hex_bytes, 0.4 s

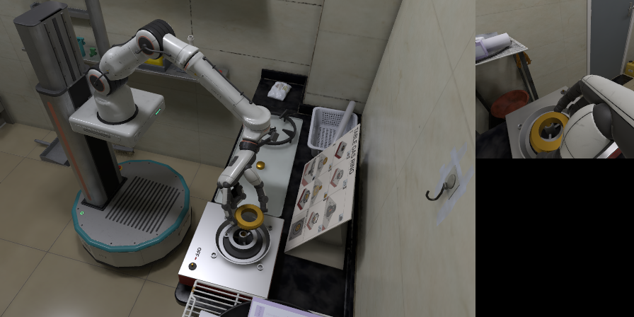R 59 901 646, 33 72 -60, -87 0 -49, 57, tips 21 13 177, 22 119 178, 9 64 89, -14 61 79, -31 60 72. Camera 1060, 2 71 70, 100 -3 0

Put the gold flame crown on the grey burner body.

8609949608328137D5B06800800800800800800800800800800800800800800800
